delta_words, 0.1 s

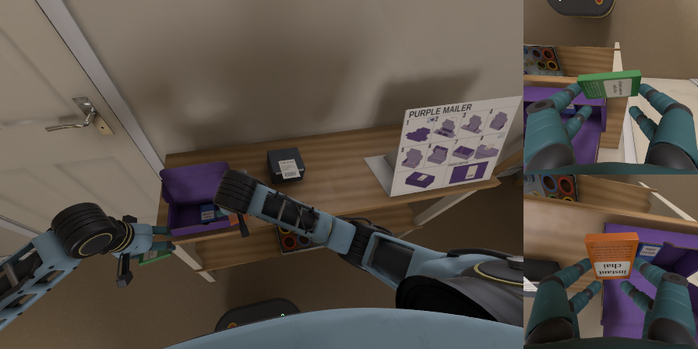R -78 515 285, -14 91 40, -94 0 -33, 50, tips 18 -31 131, 19 35 131, -19 22 130, -19 -22 130. L -285 530 169, 1 98 20, -98 5 -21, 74, tips 19 44 131, 19 -46 131, -19 -36 131, -19 35 131. Base. Head -12 53. Camera 1424, 0 80 60, 100 0 0

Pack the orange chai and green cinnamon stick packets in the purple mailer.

R left 67 down 8 near 1 cw 5 close 15t500506499i500489499m500499500r500501500 L right 0 close 15t500492500i500511500m500502499r500499500 B500500500
